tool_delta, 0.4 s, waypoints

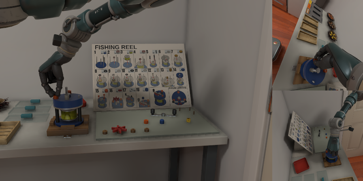R -266 227 825, 10 99 -2, -97 11 21, 4, tips 16 38 125, 21 57 126, 4 56 125, -10 40 67, -21 39 60. Base. Camera 361, 0 26 97, 100 -1 0

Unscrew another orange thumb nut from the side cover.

R499499505501500402496t499502499i501498498m501499500r500500499l500500500 B500500500
